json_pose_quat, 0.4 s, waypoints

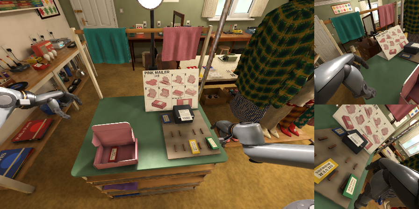R 445 -372 901, 2 -13 -99, 100 -1 2, 64, tips 17 -8 123, 29 101 125, 6 44 75, -13 40 67. L 546 339 1073, 3 -37 -93, -95 26 -14, 40, tips 17 -7 124, 27 -85 125, 6 -44 75, -13 -40 67. Base. Head -6 43. Camera 133 -8 1454, 73 -7 -68, -10 -100 0
{"right": {"position": [0.445, -0.372, 0.901], "rotation": [0.055, 0.711, 0.700, -0.040], "gripper": 0.064, "thumb": [0.017, -0.008, 0.123], "index": [0.029, 0.101, 0.125], "middle": [0.006, 0.044, 0.075], "ring": [-0.013, 0.040, 0.067]}, "left": {"position": [0.546, 0.339, 1.073], "rotation": [0.098, 0.585, -0.789, 0.159], "gripper": 0.040, "thumb": [0.017, -0.007, 0.124], "index": [0.027, -0.085, 0.125], "middle": [0.006, -0.044, 0.075], "ring": [-0.013, -0.040, 0.067]}, "base": [0.000, 0.000, 0.000], "head": [-0.099, 0.750]}

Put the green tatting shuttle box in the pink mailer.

{"right": {"position": [0.446, -0.366, 0.825], "rotation": [0.057, 0.699, 0.711, -0.041], "index": [0.028, 0.101, 0.125]}, "left": {"thumb": [0.017, -0.008, 0.124], "index": [0.027, -0.086, 0.125], "ring": [-0.013, -0.040, 0.066]}, "head": [-0.097, 0.750]}
